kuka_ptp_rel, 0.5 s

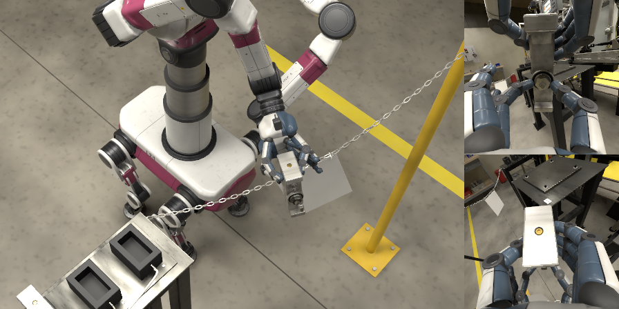R joints 136 -9 24 120 62 58 78, 567 -174 238, 75 -40 -52, -55 -82 -16, 34, tips 0 -28 145, 23 25 147, 0 25 146, -23 25 146. L joints 76 3 52 94 139 -79 -155, 547 -144 168, 82 -55 17, -50 -83 -26, 28, tips 0 24 145, 23 -79 144, 0 -21 146, -23 -79 144. Torso joints 327. Camera 1008 -914 1552, -36 43 -83, 73 68 4

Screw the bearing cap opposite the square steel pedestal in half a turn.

R: PTP_REL {A1 0.32, A2 0.84, A3 -0.61, A4 0.81, A5 -1.23, A6 -0.28, A7 0.26}
R: GRIP(19.4)
L: PTP_REL {A1 -0.20, A2 4.47, A3 -2.08, A4 8.74, A5 -3.04, A6 -3.26, A7 -2.05}
L: GRIP(29.5)
L: SET_index({index_x 0.0, index_y -16.2, index_z -9.6})
L: SET_middle({middle_x 0.0, middle_y -1.1, middle_z -0.1})
L: SET_ring({ring_x 0.0, ring_y -17.3, ring_z -9.8})
SET_torso({t1 -0.8})
